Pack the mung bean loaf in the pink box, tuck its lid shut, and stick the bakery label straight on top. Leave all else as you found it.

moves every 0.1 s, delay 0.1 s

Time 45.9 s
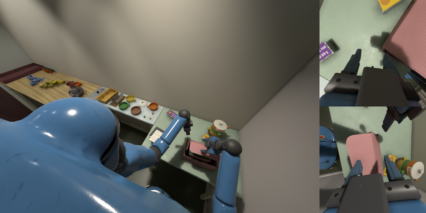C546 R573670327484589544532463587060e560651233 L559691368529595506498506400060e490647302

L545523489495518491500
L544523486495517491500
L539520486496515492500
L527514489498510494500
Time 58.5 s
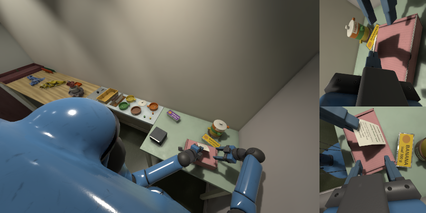C545 R599691324456583534553494585055e576646240 L576688330571551549480581445000e460655272

R495508519496492494461 L496516491
R495508519496491494500 L496515490
R494508518496492494500 L496515491
R491509517496493495500 L497516493
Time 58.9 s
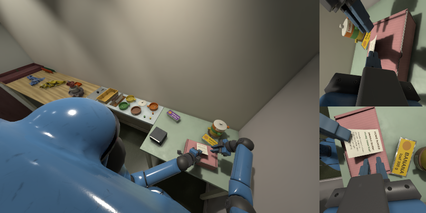C546 R596695332460589523541495591018e578641249 L574695327571551548479581445000e458655271

R487509515497494496500 L498516494
R481510513 L499514496
R475511510 L499511498
R472511508500500500500 L499508499
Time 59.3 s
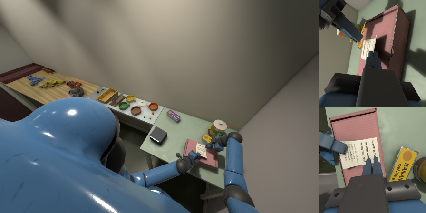C546 R589700338463591517534497594007e576636257 L573702324571551548479581445000e458655271

R473510507 L500505499
R483508505
R494506502
R500506500
